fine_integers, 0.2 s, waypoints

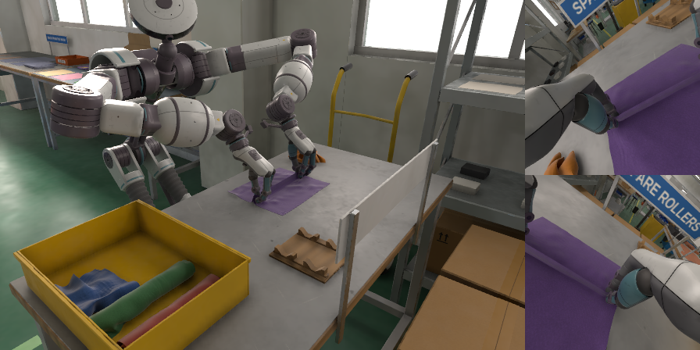R 689 -97 875, -1 0 -100, 100 0 -1, 0, tips 21 47 154, 30 64 155, 5 64 155. L 690 141 874, -1 0 -100, -100 -1 1, 0, tips 19 -48 154, 29 -64 155, 6 -63 155. Base. Camera 1385 -961 1465, -56 71 -42, 78 62 1
68887,-9680,87490,-22218,-22123,159,0,2125,4692,15434,2985,6437,15545,514,6358,15495,69037,14071,87444,22267,-22085,-123,0,1940,-4825,15369,2924,-6429,15509,612,-6302,15457,0,0,0

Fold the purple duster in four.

68889,-9682,88690,-22223,-22128,160,20,2444,7996,14134,2850,4195,14550,668,5415,15015,69038,14073,88644,22270,-22099,-133,37,2489,-8098,14000,2867,-4249,14522,680,-5257,14951,7,-4,-1
